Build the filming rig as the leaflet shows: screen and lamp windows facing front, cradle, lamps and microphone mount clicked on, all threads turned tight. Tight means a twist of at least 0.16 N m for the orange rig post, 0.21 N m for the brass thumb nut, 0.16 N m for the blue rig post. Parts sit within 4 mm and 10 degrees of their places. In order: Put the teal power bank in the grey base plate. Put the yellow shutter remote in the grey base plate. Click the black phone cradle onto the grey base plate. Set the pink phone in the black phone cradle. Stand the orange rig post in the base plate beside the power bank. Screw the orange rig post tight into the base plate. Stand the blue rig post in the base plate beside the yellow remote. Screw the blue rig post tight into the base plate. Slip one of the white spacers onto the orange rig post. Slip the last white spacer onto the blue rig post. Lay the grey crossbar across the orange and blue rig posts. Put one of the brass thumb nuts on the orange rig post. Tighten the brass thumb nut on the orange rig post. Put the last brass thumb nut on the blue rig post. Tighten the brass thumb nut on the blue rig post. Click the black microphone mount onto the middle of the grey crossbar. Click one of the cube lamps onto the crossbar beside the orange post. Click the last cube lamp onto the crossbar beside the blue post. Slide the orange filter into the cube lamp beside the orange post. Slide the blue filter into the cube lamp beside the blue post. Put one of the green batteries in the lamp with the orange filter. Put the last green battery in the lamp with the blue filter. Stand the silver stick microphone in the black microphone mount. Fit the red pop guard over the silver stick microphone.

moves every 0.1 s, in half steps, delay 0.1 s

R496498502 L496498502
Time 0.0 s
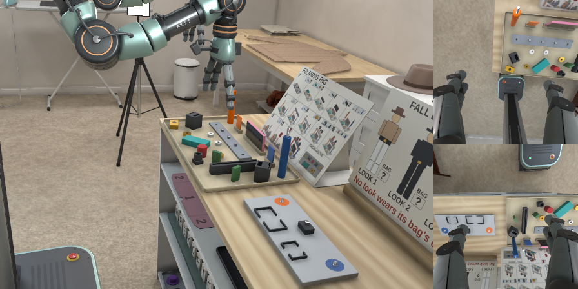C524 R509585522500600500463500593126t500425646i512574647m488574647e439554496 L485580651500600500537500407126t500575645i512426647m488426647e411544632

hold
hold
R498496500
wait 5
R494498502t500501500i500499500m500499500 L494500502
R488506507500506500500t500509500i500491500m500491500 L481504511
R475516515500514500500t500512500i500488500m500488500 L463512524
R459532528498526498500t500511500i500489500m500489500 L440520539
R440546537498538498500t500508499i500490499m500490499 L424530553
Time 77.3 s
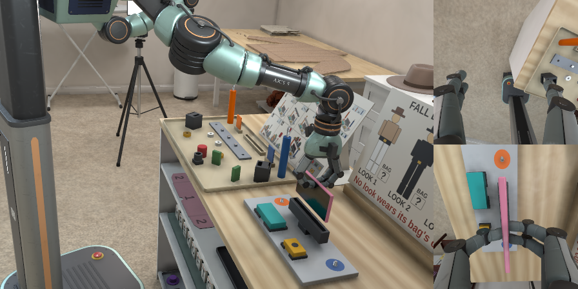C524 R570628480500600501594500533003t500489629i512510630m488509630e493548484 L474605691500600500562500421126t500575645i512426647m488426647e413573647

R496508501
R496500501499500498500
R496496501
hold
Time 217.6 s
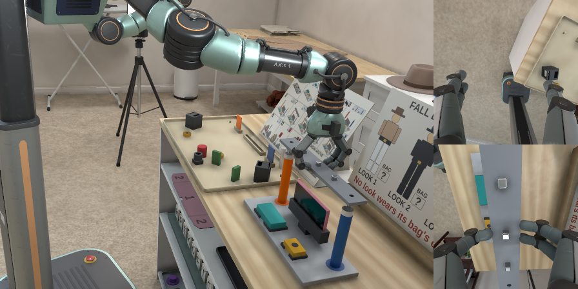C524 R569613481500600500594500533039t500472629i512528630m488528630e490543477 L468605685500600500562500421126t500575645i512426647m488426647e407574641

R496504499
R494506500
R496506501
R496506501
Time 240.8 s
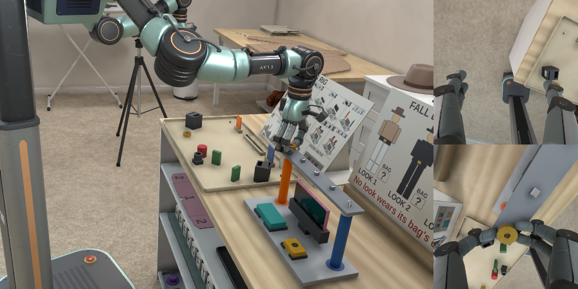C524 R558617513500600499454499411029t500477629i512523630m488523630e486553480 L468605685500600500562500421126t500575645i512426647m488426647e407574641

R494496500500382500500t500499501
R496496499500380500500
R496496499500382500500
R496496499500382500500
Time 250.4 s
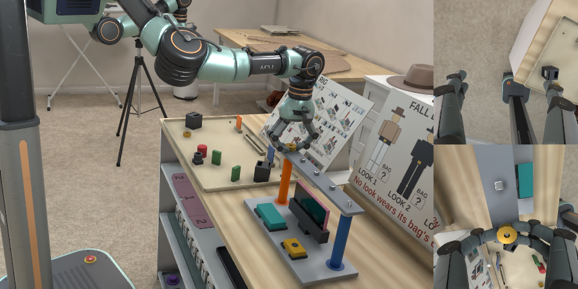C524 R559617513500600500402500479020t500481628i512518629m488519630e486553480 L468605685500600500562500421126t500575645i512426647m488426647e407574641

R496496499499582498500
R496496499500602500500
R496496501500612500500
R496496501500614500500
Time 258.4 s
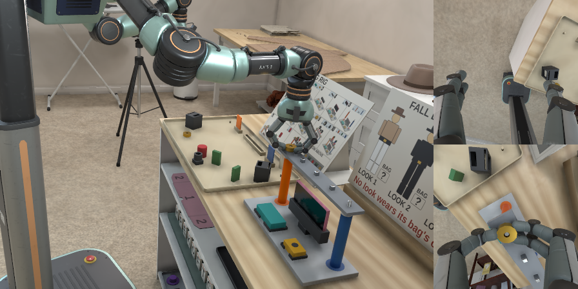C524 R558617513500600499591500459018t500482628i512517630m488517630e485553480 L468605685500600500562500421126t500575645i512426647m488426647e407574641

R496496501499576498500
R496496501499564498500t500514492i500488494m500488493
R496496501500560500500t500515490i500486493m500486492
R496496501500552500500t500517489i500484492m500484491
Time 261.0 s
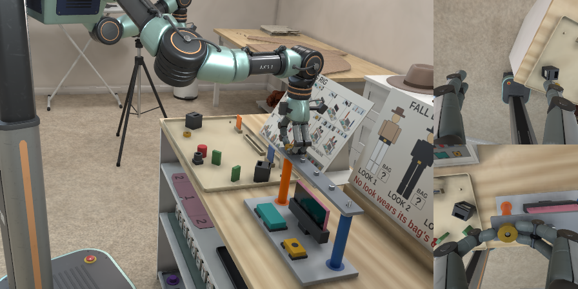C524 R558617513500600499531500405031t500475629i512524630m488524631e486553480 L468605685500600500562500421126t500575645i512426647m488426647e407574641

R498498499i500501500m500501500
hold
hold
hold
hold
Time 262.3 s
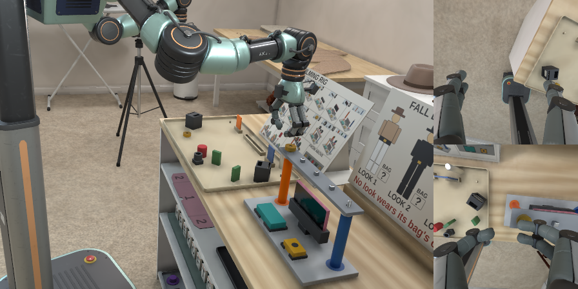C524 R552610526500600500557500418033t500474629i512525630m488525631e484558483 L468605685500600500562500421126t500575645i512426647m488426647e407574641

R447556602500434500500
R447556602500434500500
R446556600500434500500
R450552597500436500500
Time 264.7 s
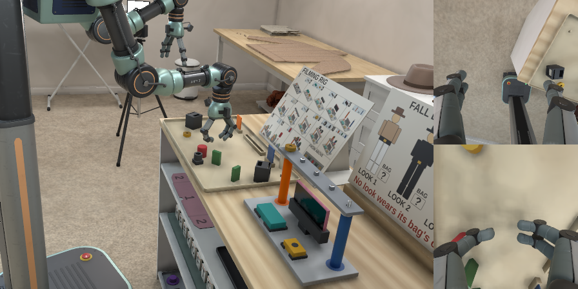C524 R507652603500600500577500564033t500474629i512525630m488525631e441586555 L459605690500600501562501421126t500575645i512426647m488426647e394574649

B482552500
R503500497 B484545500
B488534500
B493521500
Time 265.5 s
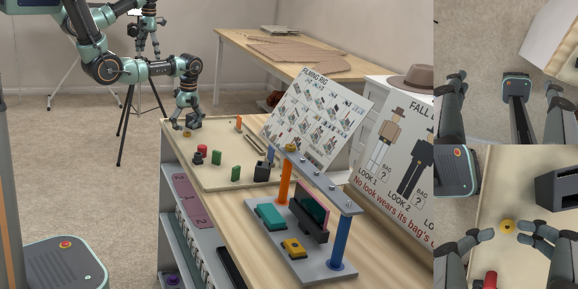C524 R485652618500600500577500564033t500474629i512525630m488525631e423586567 L437605705500600500562500421126t500575645i512426647m488426647e376573661

hold
hold
hold
hold
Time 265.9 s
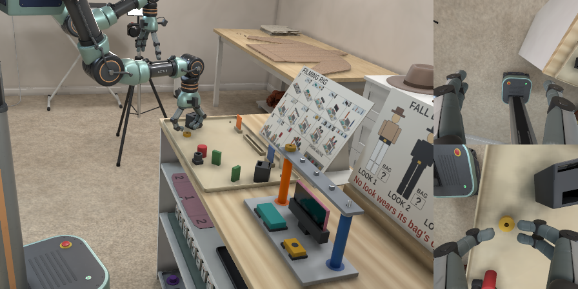C524 R484651618500600500577500564033t500474629i512525630m488525631e423586567 L436605706501600500562500421126t500575645i512426647m488426647e376574661

hold
hold
hold
hold
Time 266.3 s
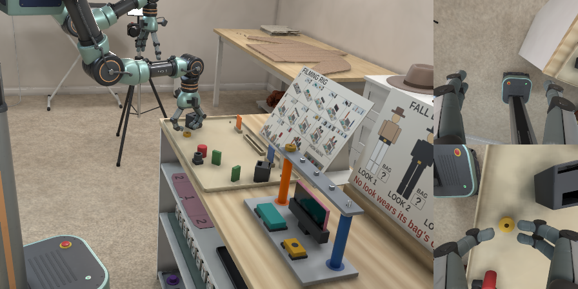C524 R485651618500600500577500564033t500474629i512525630m488525631e423586567 L436605705500600500562500421126t500575645i512426647m488426647e376574661

hold
hold
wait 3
R499498498
hold
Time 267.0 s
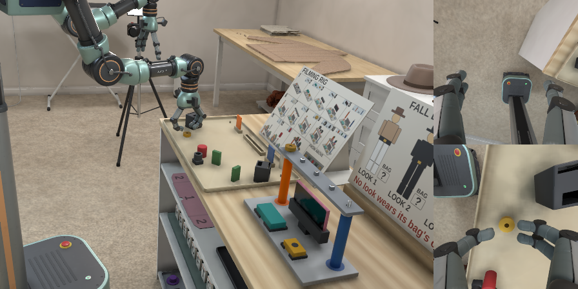C524 R485651618500600500577500564033t500474629i512525630m488525631e423586567 L436605705500600500562500421126t500575645i512426647m488426647e376574661

hold
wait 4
R498512499
R498526499t500505500i500496500m500496500
R498530501i500490500m500495500
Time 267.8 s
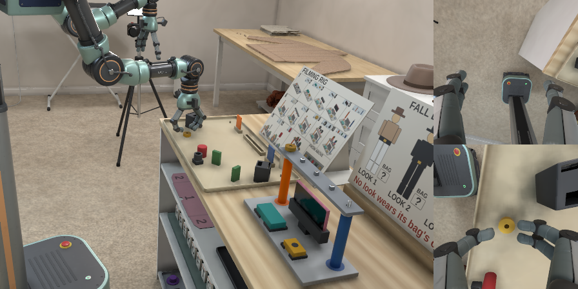C524 R485654617500600500577500564032t500475629i512524630m488524631e423586567 L436605705500600500562500421126t500575645i512426647m488426647e376574661

R498526501t500505500i500495500m500495500
R498514499i500495500m500495500
R498504499t500497500i500501500m500495500
Rt500499499i500498499m500499499
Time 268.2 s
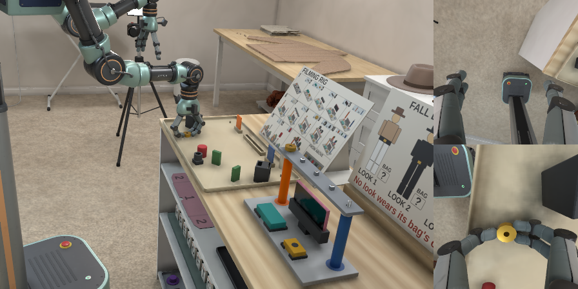C524 R485658618500600500577500564023t500479629i512519631m488519631e424585568 L436605705500600500562500421126t500575645i512426647m488426647e376574661

Rt500505497i500495498m500496498
Rt500508496i500493497m500494497
Rt500506498i500495498m500495498
R499494498t500506498i500494498m500495498
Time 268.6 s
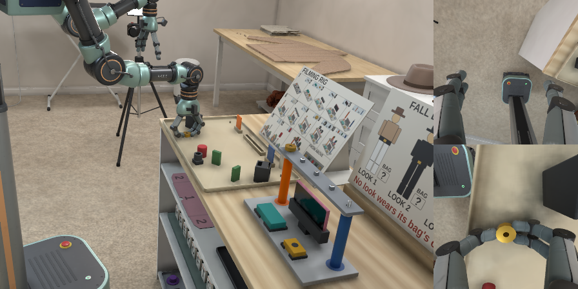C524 R485658618500600500577500564020t500480628i512517630m488517630e424585568 L436605705500600500562500421126t500575645i512426647m488426647e376574661

R502480491502496499500
R507464481502490499500t500509496i500492497m500492497 L498498499
R521460457500478500500i500491497
R535464430500464500500t500509496m500492497
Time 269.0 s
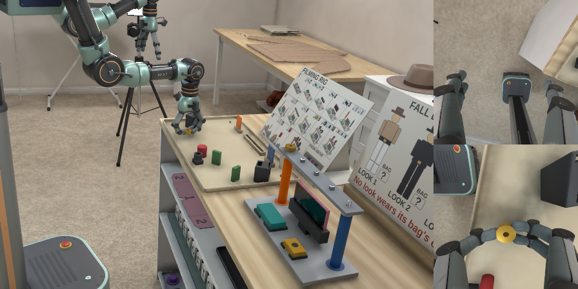C524 R488652611500600500569500572019t500480628i512516630m488517630e424586563 L436605705500600500562500421126t500575645i512426647m488426647e376574661

R544464411500454500500t500511495i500490496m500491496
R550458403500448500500t500512494i500489495m500490496
R553458398500446500500
R553458398500446500500
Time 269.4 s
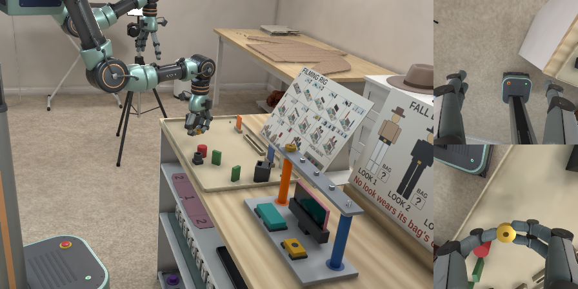C524 R499643590500600501536499593018t500480629i512516630m488516630e432586546 L436605705500600500562500421126t500575645i512426647m488426647e376574661

R551456397498444501500
R550458401500446500500
R553458398500444500500
R551458399500444500500
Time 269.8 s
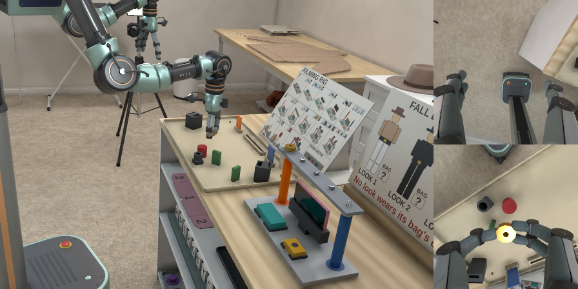C524 R509636571500600501501499600018t500480629i512516630m488516630e443578527 L436605705500600500562500421126t500575645i512426647m488426647e376574661

R551458399500446500500t500511495i500490495m500492496
R551456399500446500500
R551456399499444498500
R551456399499444498500t500510495i500491495
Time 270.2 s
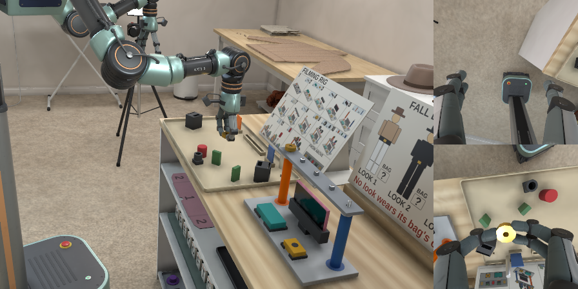C524 R521627550500600501461499592019t500480629i512516630m488516630e451566511 L436605705500600500562500421126t500575645i512426647m488426647e376574661

R551456399499446498500
R549456399498446499500
R550458401498446501500
R552456401500444500500
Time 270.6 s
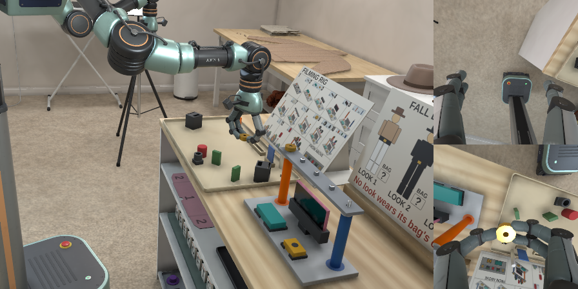C524 R532619528500600500428500570019t500480629i512516630m488516630e457554503 L436605705500600500562500421126t500575645i512426647m488426647e376574661

R548458404499446498500
R543462414499452498500
R530470436499464498500
R519478455498474499500
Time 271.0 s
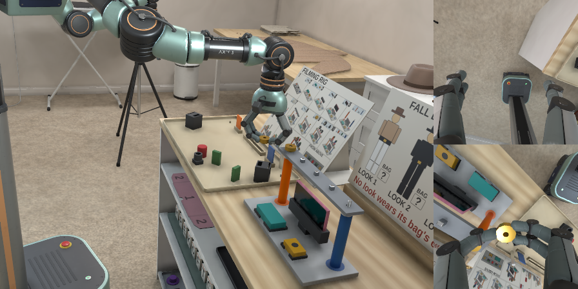C524 R542611509500600501409499541019t500480629i512516630m488516630e463546504 L436605705500600500562500421126t500575645i512426647m488426647e375574661

R507488479498486499500
hold
hold
hold
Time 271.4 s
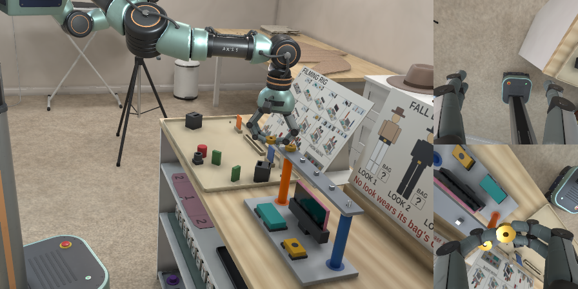C524 R544610507500600500407500536019t500480629i512516630m488516630e464546505 L436605705500600500562500421126t500575645i512426647m488426647e375574661

hold
hold
R494496502
R492496502
hold
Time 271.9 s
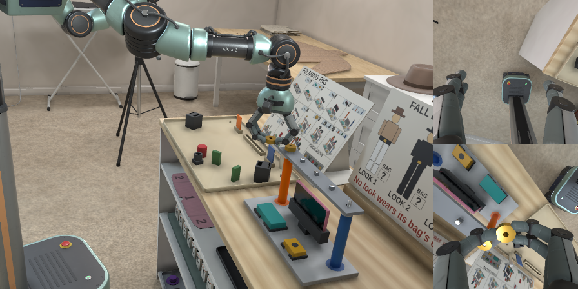C524 R543610507500600500407500536019t500480629i512516630m488516630e463546505 L436605705500600500562500421126t500575645i512426647m488426647e375574661

hold
hold
B500497500
B499489500
B498477500
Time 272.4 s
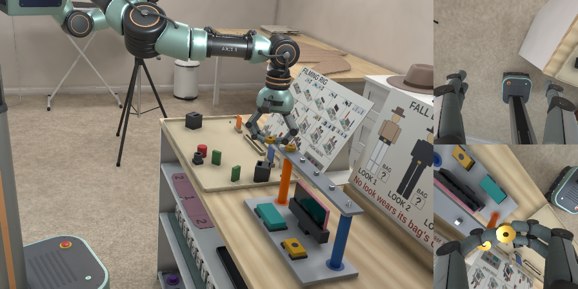C524 R544610507500600500407500536019t500480629i512516630m488516630e464546503 L437605705500600500562500421126t500575645i512426647m488426647e377574659

B496464500
B495454501
R503504489502498501500 B494445501
B494440500
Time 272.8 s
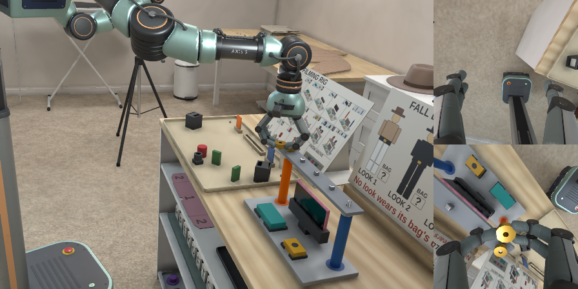C524 R552610493501600500406500535019t500480629i512516630m488516630e475545487 L445605691501600500562500422126t500575645i512426647m488426647e386574643

B494437500
B494437500
B494438501
R493494504 B494441501
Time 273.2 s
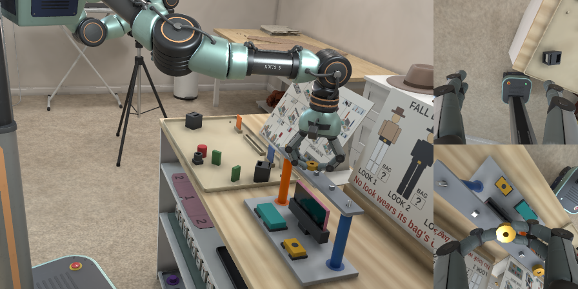C524 R568610469500600501406500535019t500480629i512516630m488516630e489546465 L460605667500600500562500421126t500575645i512426647m488426647e401574621

B495447500
B496456500
B497467500
B498478500
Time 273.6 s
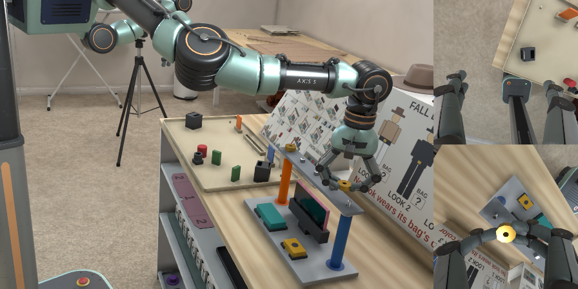C524 R581611450500600501406499535019t500480629i512516630m488516630e500546448 L473605647500600501562500422126t500575645i512426647m488426647e412574604

B499491500
hold
hold
hold
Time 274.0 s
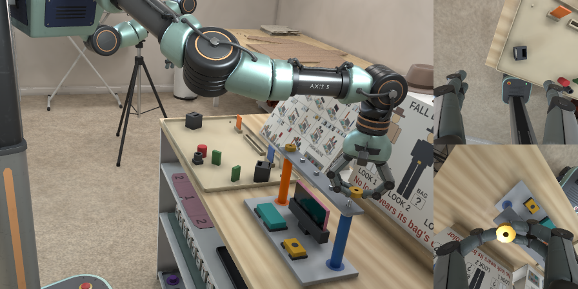C524 R581610449500600501406500535019t500480629i512516630m488516630e501545446 L474605647500600500562500422126t500575645i512426647m488426647e413574602

hold
hold
hold
hold
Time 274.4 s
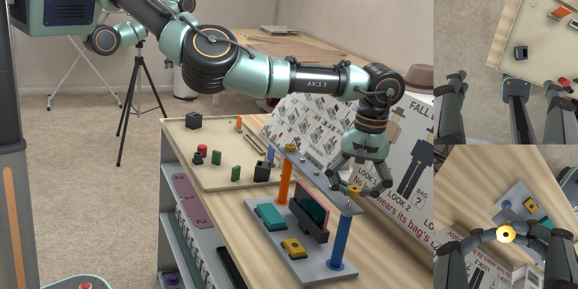C524 R582610448500600501406500535019t500480629i512516630m488516630e501546446 L474605646500600500562500422126t500575645i512426647m488426647e413574602

hold
hold
R494500502
R492506500
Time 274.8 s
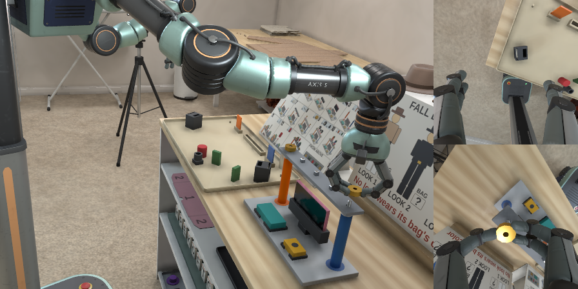C524 R581610449500600501406500535019t500480629i512516630m488516630e501546446 L474605647500600500562500422126t500575645i512426647m488426647e413574602

R492508500498502501500
R492506500
hold
hold
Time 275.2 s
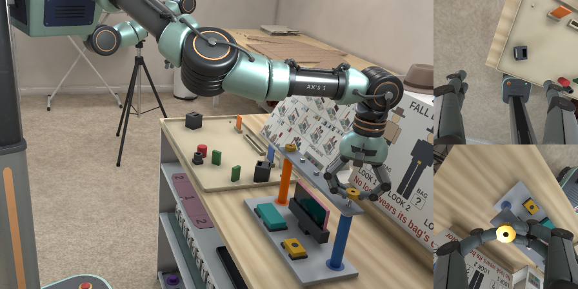C524 R580612449500600500406500535019t500480629i512516630m488516630e501546446 L474605646500600500562500422126t500575645i512426647m488426647e413574602

hold
hold
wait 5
R496498501
R496502501m500493497
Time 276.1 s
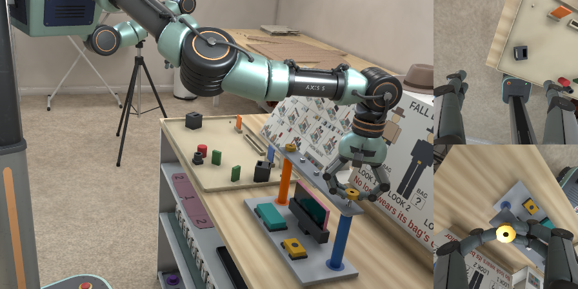C524 R580612449500600500406500535019t500480629i512516630m488516630e501546446 L474605646500600500562500422126t500575645i512426647m488426647e413574602

R494504502
R494502502
R496502501
R496504501
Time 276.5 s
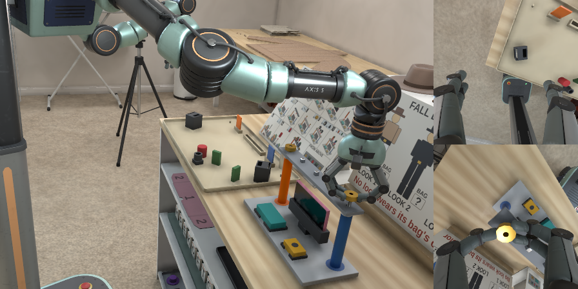C524 R580614449500600500406500535019t500480629i512516630m488516630e501547446 L474605646500600500562500422126t500575645i512426647m488426647e413574602

R496506499
R496506499
R496506501
R496506501
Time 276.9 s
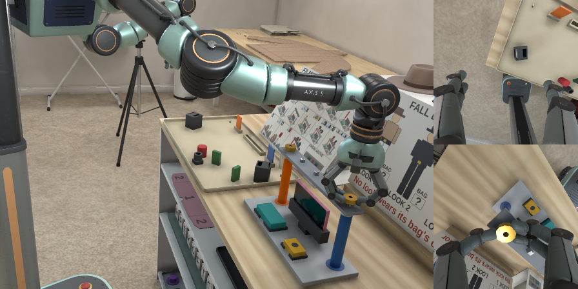C524 R580616449500600500406500535019t500480629i512516630m488516630e501548447 L474605646500600500562500422126t500575645i512426647m488426647e413574602

R496504501
hold
hold
R496504501t500511495i500490495m500492497
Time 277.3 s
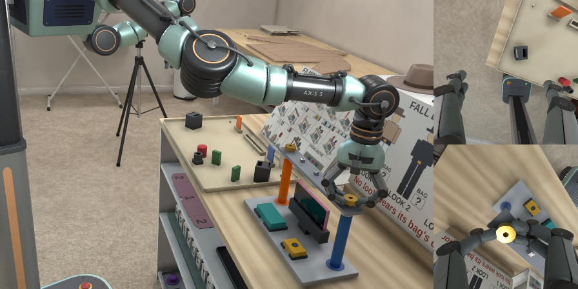C524 R580616449500600500406500535018t500480629i512516630m488516630e501548448 L474605647500600500562500422126t500575645i512426647m488426647e413574602

hold
R496502501502514501500
R496502501502540501500
R496504501500568500500m500491496
R496504501498594501500
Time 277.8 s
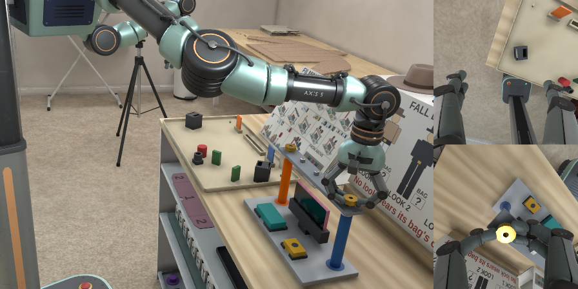C524 R580616449500600501420499560018t500480628i512516630m488516630e501548448 L474605646500600500562500422126t500575645i512426647m488426647e413574602

R496502501498610501500
R496502501500616500500
R496504501500616500500
R496504501500614500500
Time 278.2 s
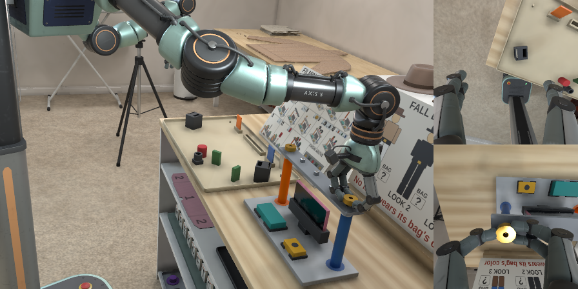C524 R580616449500600500489500599018t500480629i512515629m488516630e501548448 L474605646500600500562500422126t500575645i512426647m488426647e413574602

R496502501501616502500
R496502501501618502500
R496504501500616500500
R496502501500616500500
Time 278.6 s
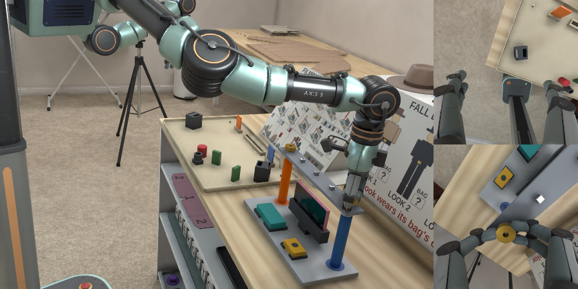C524 R580616449499600501559500581018t500480629i512515629m488516630e501548448 L474605646500600500562500422126t500575645i512426647m488426647e413573602

R496502501500616500500
R496504501500614500500
R496502499500616500500
R496502499501616502500
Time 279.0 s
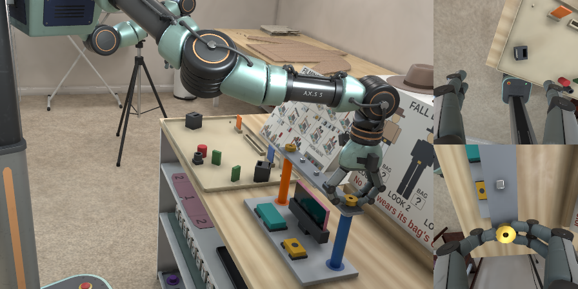C524 R580616449500600501600500508018t500480629i512515629m488516630e501548448 L474605647500600500562500422126t500575645i512426647m488426647e413574602

R496504501501614502500
R496504501500614500500
R496502499500616500500
R496502499500616500500
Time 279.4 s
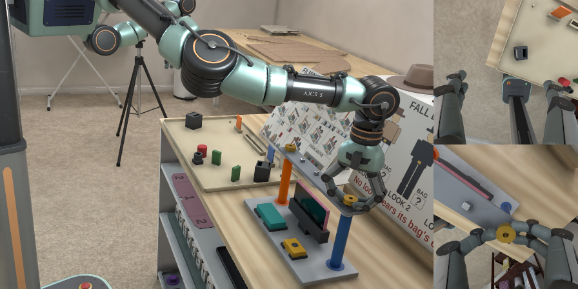C524 R580616449500600501573500431018t500480629i512515629m488516630e501548448 L474605647500600500562500422126t500575645i512426647m488426647e413574602

R496504501501616502500
R496504501501614502500
R496502499498616501500
R496504499498618501500
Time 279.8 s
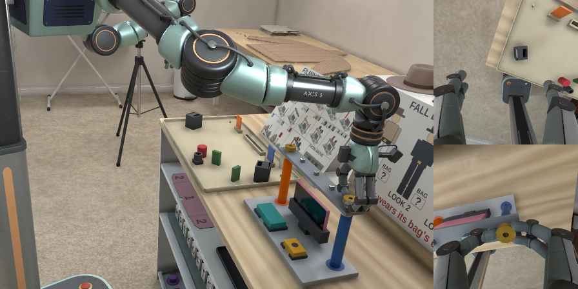C524 R580616449500600500486500401018t500480629i512515629m488516630e501548448 L474605647500600500562500422126t500575645i512426647m488426647e413574602

R496504501500618500500
R496502501500618500500
R496504499500606500500t500506497i500495498m500496499
R496504501501584502500t500500499i500499500m500499500
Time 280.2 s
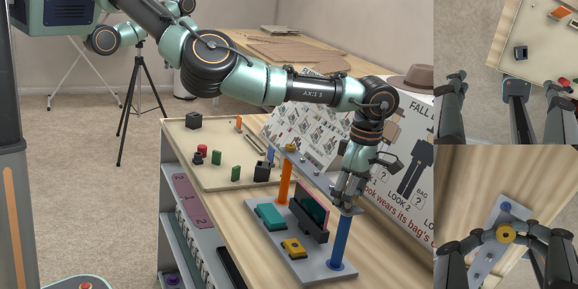C524 R580616449500600500422500437018t500480629i512515629m488516630e501548448 L474605646500600500562500422126t500575645i512426647m488426647e413574602

R496502501501554502500t500499500i500501500m500501500
R496502501500526500500t500498500i500503500m500503500
R496502501500494500500t500497500i500504500m500504500
R496502501500460500500t500495501i500506501m500506501
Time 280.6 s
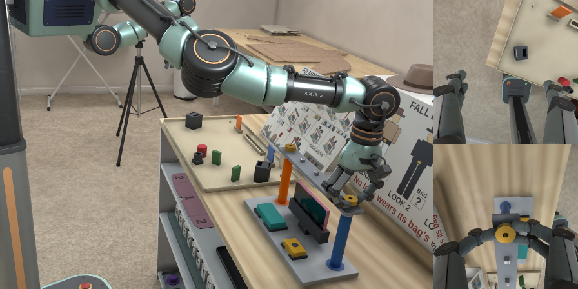C524 R580617449499600500406500465023t500478628i512518629m488518630e501548448 L474605646500600500562500422126t500575645i512426647m488426647e413574602

R496498501499430498500i500506501m500506501
R496496499501406498500t500499501i500504501m500503501
R496494499502392499500m500502500
R496496501500388500500
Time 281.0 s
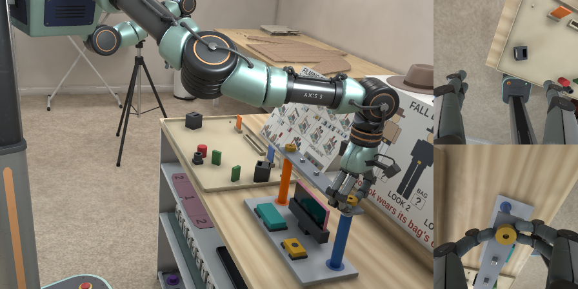C524 R580617449500600501440500420032t500474629i512523630m488523631e501548448 L474605647500600500562500422126t500575645i512426647m488426647e413574602

R496498501499388498500
R494498502501384498500
R496496501502380499500
R494496502500380500500
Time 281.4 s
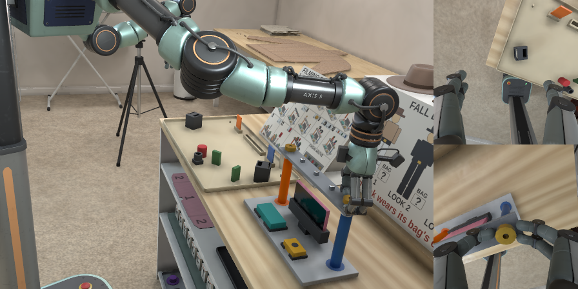C524 R580617449500600501530501405032t500475629i512524631m488524630e501548448 L474605646500600500562500422126t500575645i512426647m488426647e413574602

R494496502500380500500
R496496499499382498500
R496496499502382499500
R496496499502386499500
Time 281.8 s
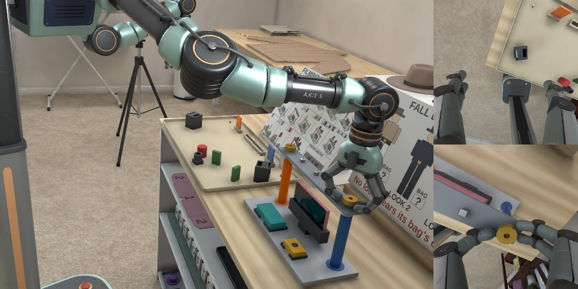C524 R580617449499600501593501463032t500475629i512524631m488524630e501548448 L474605646500600500562500422126t500575645i512426647m488426647e413574602

R496498499500388500500
R496496499499388498500
R496496499499386498500
R496496499500388500500
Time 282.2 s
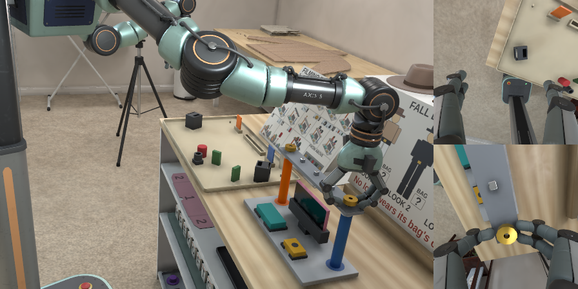C524 R580617449500600501594500535032t500475629i512524631m488524630e501548447 L474605646500600500562500422126t500575645i512426647m488426647e413574602

R496498499500386500500
R498498499502386499500
R498496499502386499500
R498496501500386500500
